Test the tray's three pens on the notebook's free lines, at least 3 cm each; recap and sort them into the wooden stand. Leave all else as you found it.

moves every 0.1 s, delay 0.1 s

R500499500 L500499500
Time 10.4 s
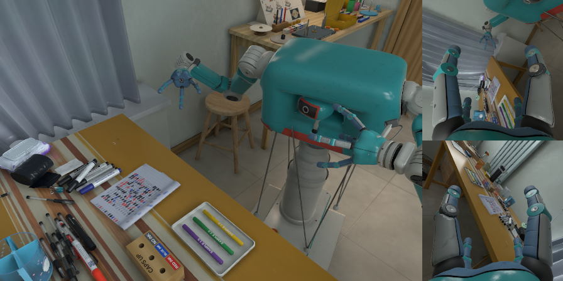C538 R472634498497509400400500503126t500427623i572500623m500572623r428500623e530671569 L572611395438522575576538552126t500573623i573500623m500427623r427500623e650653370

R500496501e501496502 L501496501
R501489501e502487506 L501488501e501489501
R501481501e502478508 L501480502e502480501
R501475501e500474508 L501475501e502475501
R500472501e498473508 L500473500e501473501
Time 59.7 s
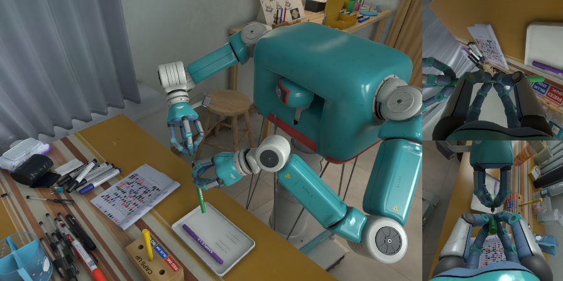C538 R486626403523565428404502471005t500490621i511500622m500508621r492500621e472627504 L491639389420557521557582493008t500511621i512500621m500489621r489500622e590642346

R502502497t502527477i461495458m508475480r527492479 L500495504i462499461m501538459r538499461
R502502497t502527477i461495458m508475480r527492479 L500495504i462499461m501538459r538499461
R502502497t502527477i461495458m508475480r527492479 L499496504t501478484i462499461m501538459r538499461
R502502497t502527477i461495458m508475480r527492479 L499496504i462499461m501538459r538499461
R502502497t502527477i461495458m508475480r527492479 L499495504i462499461m501538459r538499461
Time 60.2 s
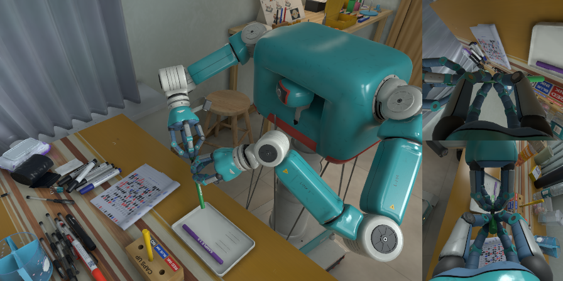C538 R487627401523565428404502471005t500490621i511500622m500508621r492500621e473628503 L491637391420557521557582493008t500511621i512500621m500489621r489500622e588641347

R502502497t502527477i461495458m508475480r527492479 L500495504i462499461m501538459r538499461
R502502497t502527477i461495458m508475481r527492479 L500495504i462499461m501538459r538499461
R502502497t502527477i461495458m508475481r527492479 L500495504i462499461m501538459r538499461
R502501497t502527477i461495458m508475481r527492479 L499495505i462499462m501538459r538499461
R502501497t502527477i461495458m508475481r526492479 L499495505i462499462m501538459r538499461
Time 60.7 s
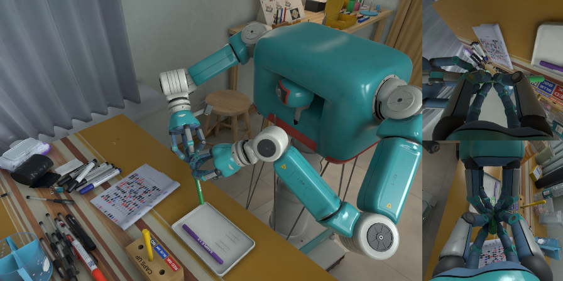C538 R487629399523565428404502471005t500490621i511500622m500508621r492500621e474629501 L490635392421557520557582493008t500511621i512500621m500489621r489500622e586641348

R503503496t502527477i461495458m508475481r527492479 L499494506i462499462m501538459r538499461
R504504495t502527477i461495457m508474480r527492478 L499493508i462499462m501538459r538499461
R504505494t502528477i461495457m508474480r528492478 L499491510i462499462m501538459r538499461
R505506493t500527479i462500464m500465464r536500463 L498490511t500474478i462500463m500537463r537500462
R505507492t500527478i462500463m500465463r536500462 L498488512
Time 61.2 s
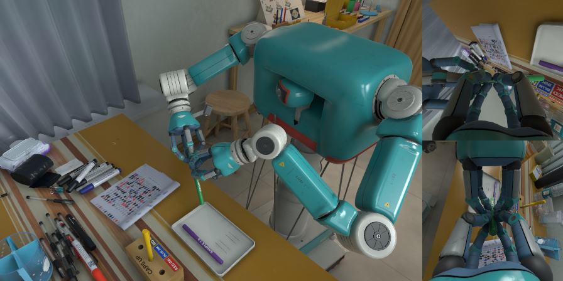C538 R487630398523565428404502471005t500490621i510500621m500508621r492500621e474629501 L490635392421559519558581493009t500511621i512500621m500489621r489500622e584640348

R501498501500500500500i462500462r536500462 L501498501500500500500
R503498502 L501499501
R503500499
hold
hold
R502498500
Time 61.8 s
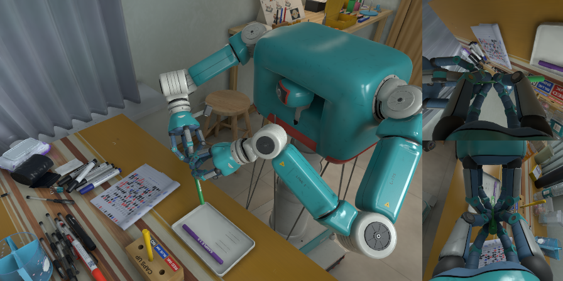C538 R487630399523565427404502472004t500489621i511500622m500507620r493500620e474629501 L490635392421559519559581493008t500511620i512500621m500489621r489500622e584640348

Rt500524483i466500471m500470474r530500473
R503498500501500500500t500510495i484500492m500487492r514500492
R503498500501500499500t500499500i500500501m500501500r499500500
Rt500498500i501500500m500501500r499500500
R502499500500501499500t500497499i503500499m500502499r498500499
R502497502t500496500i504500499m500502499r498500499 L500499500
R501494505t500489501i511500500m500511500r488500500 L500500498500499501500
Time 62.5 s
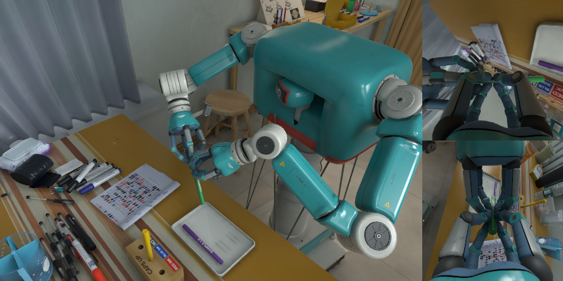C538 R487630399523565428404503472009t500487622i513500623m500510621r490500622e474629501 L490635392421559519559581493008t500511620i512500621m500489621r489500622e584640348

R499491509t500487502i512500501m500514501r485500501 L499501491503495503500
R497489511i508500501m500514502r488500502 L496500484506489506500
R497489510t500498501i503500501m500507502r494500502 L489495476511480512500
R499490508500499501500m500501501 L482490470517472518500
R500492507 L478486465520466521500
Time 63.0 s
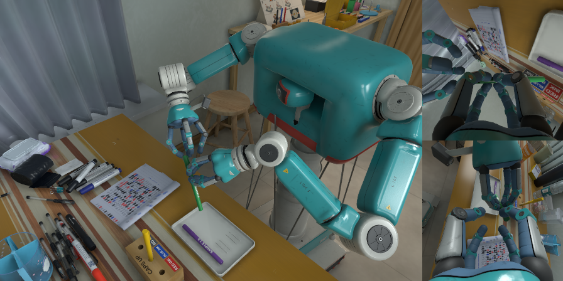C538 R486626403523565428404503473037t500474623i524500623m500525623r477500623e472627504 L487635385413549510550586510008t500511620i512500621m500489621r489500622e588646351

R500493506 L476485462521462523500
R500494506499500500500 L474485462522462523500
R500494505499499501500 L473487463521464522500
R500495504 L471493466516472517500
R500496503 L469500470510480512500e471489528
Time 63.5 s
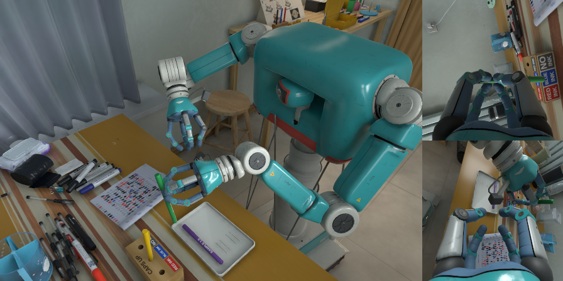C538 R486623406523565428404502471034t500476623i524500623m500524623r476500623e471626506 L473628364410517461490580559008t500511620i512500621m500489621r489500622e580660380

L471506476505489507500
R501498501 L476510484502496503500
L485509491
R501498500499500500500 L493505496t500475480
L498501499
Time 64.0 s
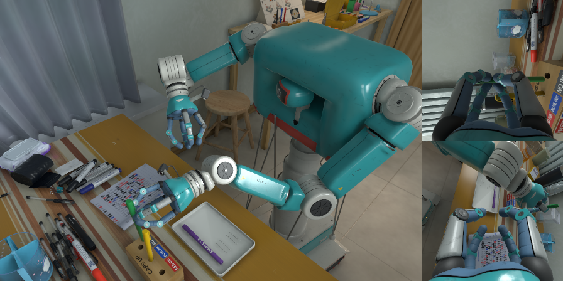C538 R486622407523565428404502471034t500476623i524500623m500524623r476500623e471626506 L459632353417512446469571563008t500511620i512500621m500489621r489500622e570654387

L500500500
L500499500
hold
hold
hold
L501500501
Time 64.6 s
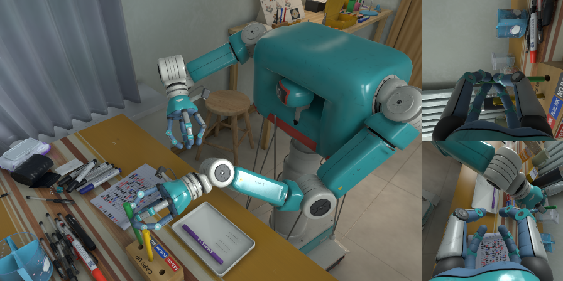C538 R486622406523564427404502471034t500476623i524500623m500524623r476500623e471626506 L459632352417512446470571563008t500511620i512500621m500489621r489500622e569654387

L501502501
L501504502499500501500
L500503501
L500503499
L499503496
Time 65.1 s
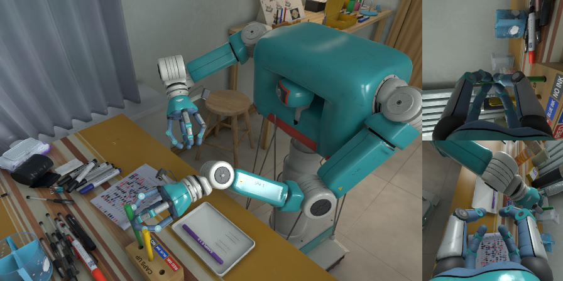C538 R486622406523564427404502471034t500476623i524500623m500524623r476500623e471626506 L458635352417511446469572562008t500511620i512500621m500489621r489500622e570655388

L499504494
L499503495
L500504497
L501504498
L501502499
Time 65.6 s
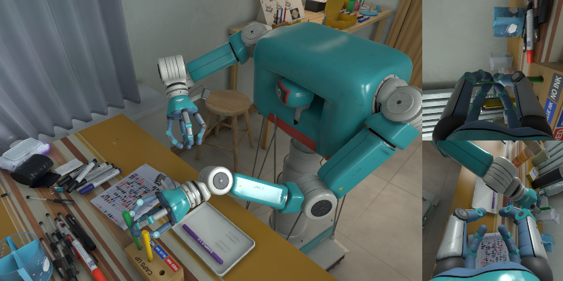C538 R486622406523564427404502471034t500476623i524500623m500524623r476500623e471626506 L458637350417511446469572563008t500511620i512500621m500489622r489500622e570655387

hold
hold
hold
hold
L502506502498500502500
L504513503497500504500
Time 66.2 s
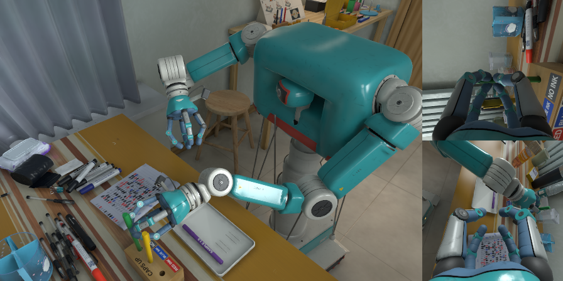C538 R486622406523564427404502471034t500476623i524500623m500524623r476500623e471626506 L458638350417511446469572562008t500511620i512500621m500489622r489500622e570655387

L504517504497500505500
L504515504497500505500t500480486i468499474m500531474r531499474
L503511504498500503500t500493496i487500493m500513493r512500493e506505506
L502506502t500501500i501500500m500499500r499500500
Lt500502500i502500500m500498500r498500500
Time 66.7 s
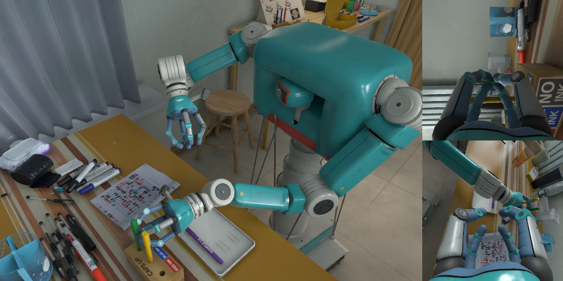C538 R486622406523564427404502471034t500476623i524500623m500524623r476500623e471626506 L459646352416502446464572559009t500511620i512500622m500489622r489500622e574659392

L501500501500500500500t500503500i503500500m500497500r497500500
Lt500504500i503500500m500497500r496500500
Lt500510501i508500500m500491500r490500500
Lt500508502i508500501r491500501
Lt500506502m500493501
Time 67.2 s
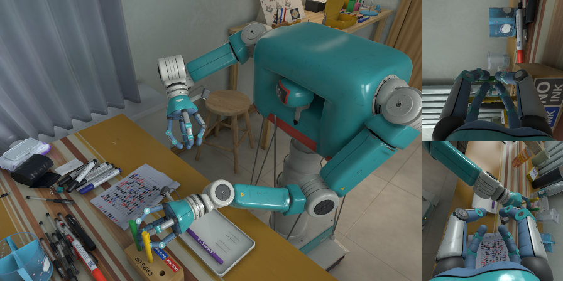C538 R486622406523564427404502471034t500476623i524500623m500524623r476500623e471626506 L460647352416502446464572559020t500517621i517500622m500484622r484500622e575659392

Lt500503501
hold
Li501500500
Lm500499500
hold
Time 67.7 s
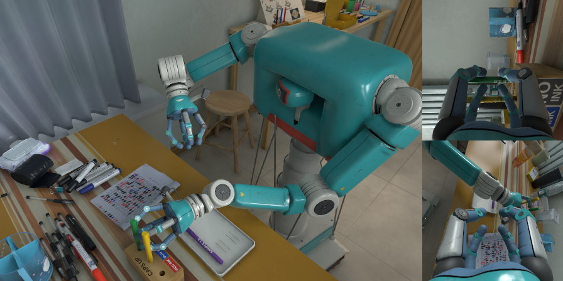C538 R486622406523564427404502471034t500476623i524500623m500524623r476500623e471626506 L460647352416502446464572559033t500523623i523500623m500477623r477500623e575659392

hold
hold
hold
hold
hold
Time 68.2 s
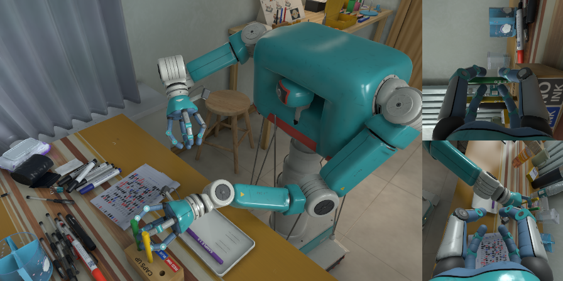C538 R486622406523564427404502471034t500476623i524500623m500524623r476500623e471626506 L460647352416502446464572559034t500523623i523500623m500476623r477500623e575659392

hold
hold
hold
hold
L505498503
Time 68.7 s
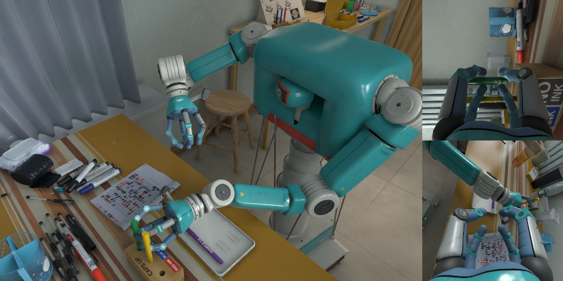C538 R486622406523564427404502471034t500476623i524500623m500524623r476500623e471626506 L460647352416502446464572559034t500523623i523500623m500476623r477500623e575659392

L511497507
L518496510499502497500
L522494512497505492500
L523495511494509482500
L522497510492513474500
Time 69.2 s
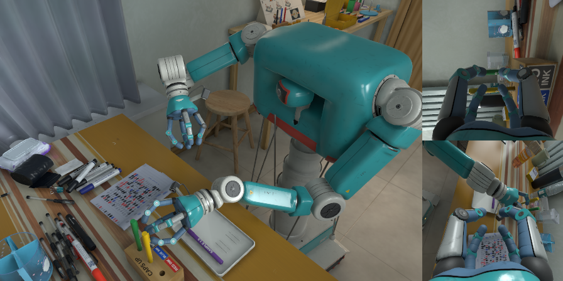C538 R486622406523564427404502471034t500476623i524500623m500524623r476500623e471626506 L466646356415506448470575558034t500523623i523500623m500476623r477500623e581663390

L520498508490518466500e509482438
L519498506488521460500e498468435
L519498505486523457500
L519499506486523457500
L519499505487522457500
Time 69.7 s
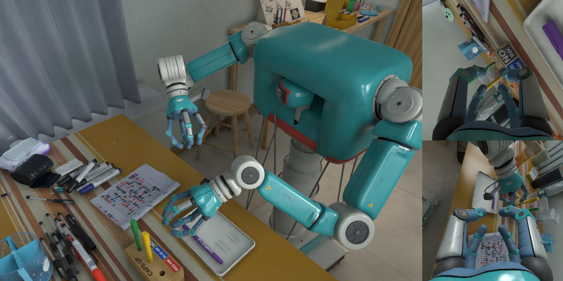C538 R486622406523564427404502471034t500476623i524500623m500524623r476500623e471626506 L478647359420553470540583539034t500523623i523500623m500476623r477500623e583651361

L519500504487521458500
L518503504489518463500
L517507505491515470500
L514507504494510479500
L509505502497506488500
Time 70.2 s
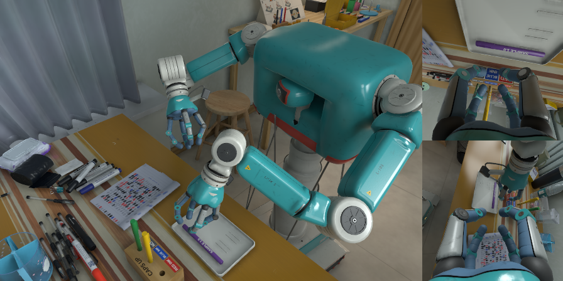C538 R486622406523564427404502471034t500476623i524500623m500524623r476500623e471626506 L489650362463590476593538499034t500523623i523500623m500476623r477500623e570631352

L505503502499503495500
L503500501499501498500
hold
hold
L500499500
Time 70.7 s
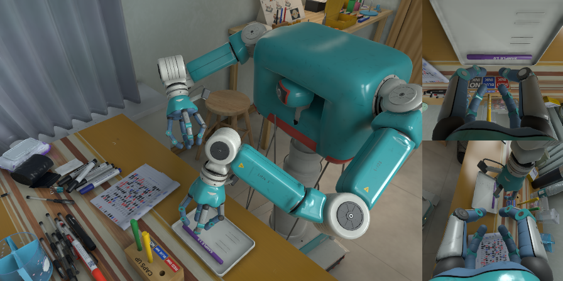C538 R486622406523564427404502471034t500476623i524500623m500524623r476500623e471626506 L492652362473593474596526492034t500523623i523500623m500476623r477500623e569630352

hold
Lm500501500
L500502501503500497500t500498499i495500498m500505498r504500498
L500508501508500493500t500500501i500500501m500501500r500500501e495495501
L499516500513500487500t500500501i501500501r499500501e491489501
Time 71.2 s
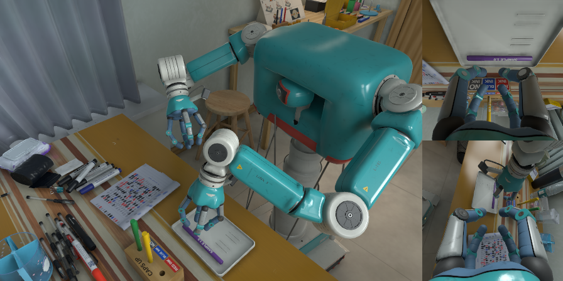C538 R486622406523564427404501471034t500476623i524500623m500524623r476500623e471626506 L491653362476594478597523493031t500523622i522500622m500478622r478500622e568630353

L499523499516501482500i502500501m500498501r498500501e486488506
L498523500514501485500
L499520500509500491500t500497500i497500500m500502500r503500500
R501498501 L500513500504500496500t500494500i495500500m500505500r505500500
L501507500i495500500r505500500
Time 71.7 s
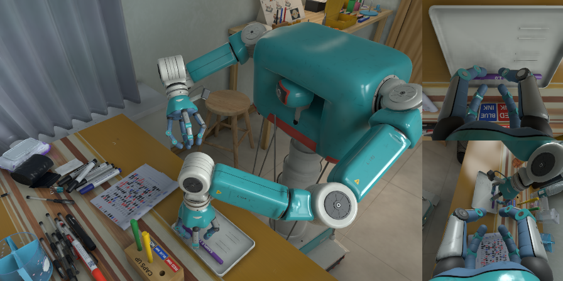C538 R486622406523564427404502471034t500476623i524500623m500524623r476500623e471626506 L491665362499600499600501496031t500522623i522500623m500478623r478500623e563626356

L501503501500500500500t500494500i494500500m500505500r505500500
Lt500494500i494500500m500505500r505500500
Lt500494500i494500500m500505500r505500500
Li494500500m500505500r506500500
Lt500496498i494500498m500505498r506500498
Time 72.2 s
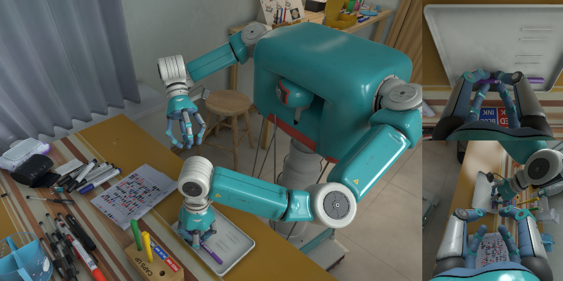C538 R486622406523564427404501471034t500476623i524500623m500524623r476500623e471626506 L491666363500600500600500496017t500514624i515500624m500484624r484500624e562626356

Lt500483489i476500485m500524485r524500485
Lt500472479i463500468m500537469r537500468
L501494500t500469473i460500458m500541459r541500458
L501488500t500471475i462500461m500539462r540500461
L501478503501501504500t500473478m500539462e503492492
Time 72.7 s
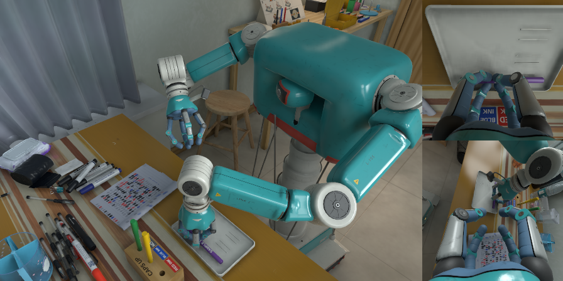C538 R486622406523564427404502471034t500476623i524500623m500524623r476500623e471626506 L491666363500600500600500496008t500509621i511500622m500487622r487500622e562626356

L501469509502501509500t500474478e509488483
L502466518504502518500r539500462e520496477
L503468528506504528500e530513479
L504470536508506536500
L504470540509506541500
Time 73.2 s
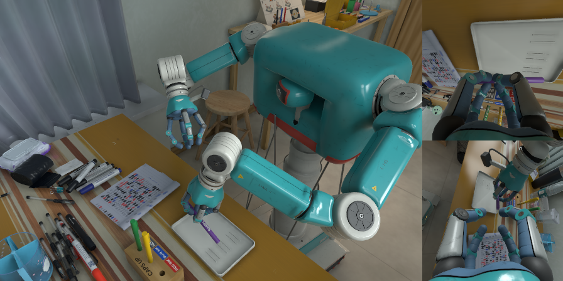C538 R486622406523564427404502471034t500476623i524500623m500524623r476500623e471626506 L491650372467594508594534492008t500509621i510500622m500487622r487500622e570625348

L503471540508506540500
L502473537507505535500
L501479529505504524500
L500486518503502513500
L499492509
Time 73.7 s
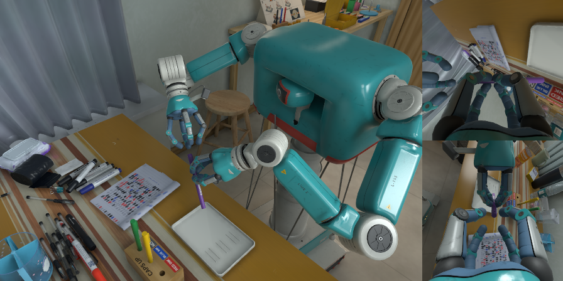C538 R486622406523564427404502471034t500476623i524500623m500524623r476500623e471626506 L491636391421558523558581493008t500509621i510500622m500487622r487500622e586643349

L500497504501500502500t500474479m500539461r539499461
hold
hold
R501501498t500501500i499500500m500499500r501500500
R501503495t500503499i495500499m500496499r505500499
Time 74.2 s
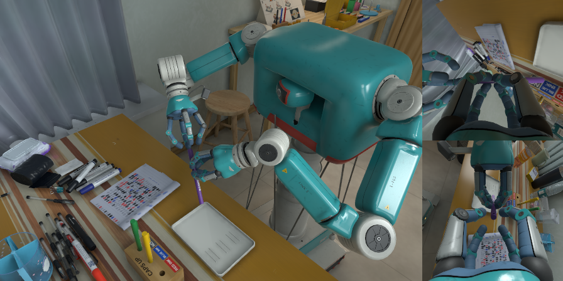C538 R486622406523564427404501471034t500476623i524500623m500524623r476500623e471626506 L490635392420555524555583494008t500509621i510500622m500487622r487500622e587644350

R501506492501501501500t500501500i499500500m500501500r501500500
R502509489t500504500i497500500m500497500r504500500
R504510488500501501500t500511500i490500500m500490500r511500500
R504509489t500512500i489500500m500489500
R503507492t500506500i490500500m500489500r506500500 Lt500475480i463499461r539499460
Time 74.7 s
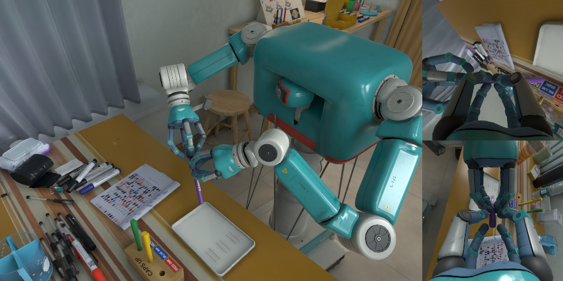C538 R487626401522565427404501472025t500481623i520500623m500520623r481500623e473627503 L490635392420555524555583494008t500509621i510500622m500487622r487500622e587644350

R502504495t500504500m500495500r505500500
R501501498t500501499i498500499m500499499r502500499
R501500499t500510494i487500492m500489493r514500492 L501497501
Rt500518488i476500483m500478484r524500483 Li463499462m499539461r539499461
Rt500521486i471500478m500473480r528500479 Li463499462m499539461r539499461
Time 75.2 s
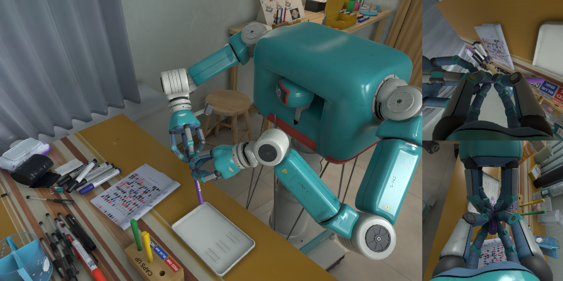C538 R487629399521565427404501472007t500489622i511500623m500510622r490500622e474628501 L490635392420555523555583494008t500509621i510500622m500487622r487500622e587644350

Rt500524483i467500473m500470476r530500475 Li463499461r539499460
Rt500525482i466500471m500470475r531500474 Lt500475481i463499462m499539461r539499460
Rm500471476r530500475 Li463499462m499539460r539499460
R500498501t500524482m500472477r529500476 L501499500i463499462m499539460r539499460
R500497502i467500471m500473478r528500476 L501500499i462499462m499539460r539499460
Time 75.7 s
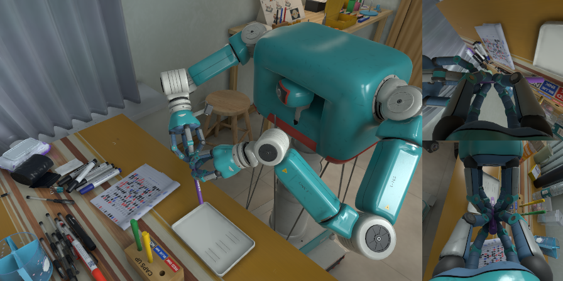C538 R487629399522565427404501472005t500490622i511500622m500508620r492500621e474628501 L490635392420555524555583494008t500509621i510500622m500487622r488500622e587644350

R500495504t500522484i469499475m500476481r525500480 L502502496i462499461m499539460r539499460
R499493507t500519488i473499481m501480487r521499486 L503505493499500499500i462499461m499539460r539499460
R497489511t500521485i470499476m501477483r524499482 L504509488i462499461r539499460
R495488513500501500500t500520486i471499478m501479485r522499484 L504509488499500500500i463499461m499539460r539499460
R490492511501503496500t500518489i475499482m501482488r519499487 L502508491495502500500i462498461m499539460r539498460
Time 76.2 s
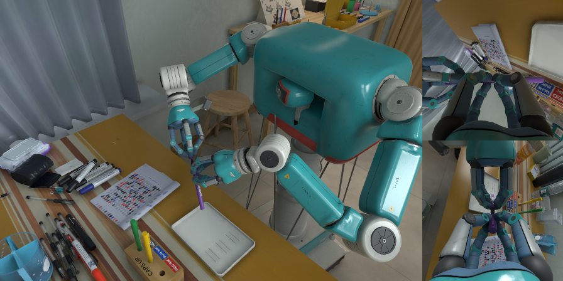C538 R486626402521565427404501473005t500489622i511500622m500508621r492500621e473628503 L491638389420555524555583493008t500509621i510500622m500488622r488500622e589645349

R480497510501508490500i475499482m501482488r519499487 L500507494488505500500i462498461m499539460r539498460
R466506508502515483500i475499482m501482488r519499487 L496505500479509501500i462498461m499539460r539498460
R456514505502520476500i475499482m501483489r519499487 L493503505471512501500i462498461m499539460r539498460
R449520503502524472500i475498482m501483489r518498488 L490501509465515501500i462498461m499539460r539498460
R445523502503527470500i475498482m502483489r518498488 L487501512461516501500i463498461m499539460r539498460
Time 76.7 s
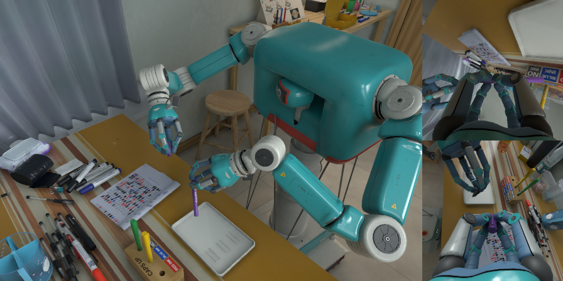C538 R469629406522561424405531497006t500489623i511500622m500508621r492500621e473630508 L489641388422561515550574456008t500509621i510500622m500488622r488500622e588640346

R448525498503527469500i475498483m502484490r518498489 L482503516458517502500t499476482i463498461m499539460r539498460
R453527494503527470500t500520486i473498479m502481487r521498485 L476505522457518501500i462498461m499539460r539498460
R458529490503526471500t501522485i470498477m502478485r523498483 L469508528455519501500i462498462m499539460r539498460
R462530487503525472500t501524483i468498474m502476482r526498480 L464510532453520502500i462498462m499539460r539498460
R465530486503524473500i468498474m502476482r526498480 L464512533454520502500i463498462m499539460r539498460
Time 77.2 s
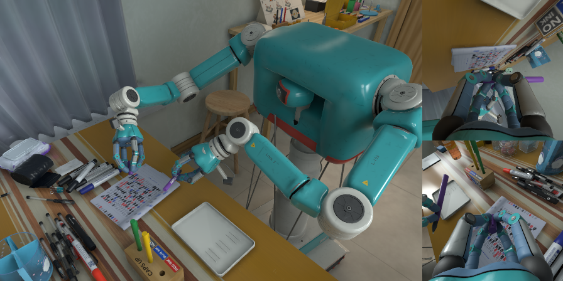C538 R444643404516555418441572536005t500489622i511500622m500508621r492500621e476634504 L478645397422562493526522406008t500509621i510500622m500488622r488500622e569625349

R468529486503523475500i468498473m502476482r525498480 L466512532457518501500i463498461m499539459r539498459
R475526490503519480500t501523483i468498474m502476483r525498481 L472512526465515501500i462498461m499539459r539498459
R482523493502513486500t501523483i468498474m502477483r525498481 L480512518475511501500i462498461m499539459r539498459
R490517496501507493500t501521485i471497477m502480486r522497484 L490512509486506501500i463498461m499539459r539498459
R497512499500503497500t501517489i475497483m503485491r516497490 L497511504i463498461m499539459r539498459
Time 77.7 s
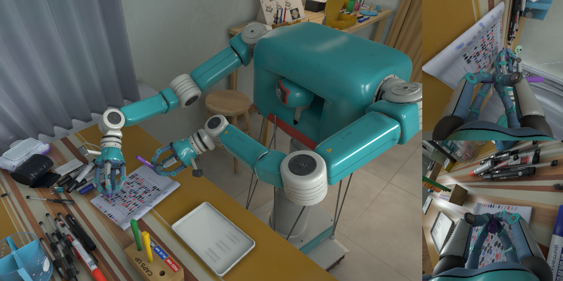C538 R427659397508553416494585553005t500490622i511500622m500508621r492500621e478629491 L460652412415547478495451413008t500509621i510500622m500488622r488500622e551616366

R500508500t501518488i475497482m503485491r516497490 L500508502499501500500i463498461m499539459r539498459
R500504500t501518488i475497481m503485490r517497489 L501504501i463498461m499539459r539498459
R501503501501500501500t501521486i472497478m503482488r520497486 Lt499476483i463498461m499539459r539498459
Rt501523484i469497475m503479485r523497483 Li463498461m499539459r539498459
Rt501525481i467497471m503476482r526497480 L500499500i463498461m499539459r539498459
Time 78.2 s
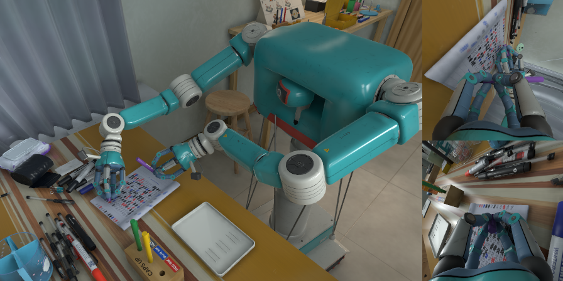C538 R427662397507553416496585553005t500489622i511500622m500508621r492500621e478629488 L460656412414547478494449414008t500509621i511500622m500488622r488500622e551617368

Rt501525481i467497472m503477483r526497481 Li463498461m499539459r539498459
Rt501524482i467497471m503477483r525497481 Li463498461m499539459r539498459
Rt501524482i467497472m503478484r525497482 L500501500501499500500i463498461m499539459r539498459
Rt501524482i467497472m503478484r524497482 L499503499i463498461m499539459r539498459
Rt501524482i467497472m503478484r524497482 L499503499t499477483i463498462m499539459r539498459
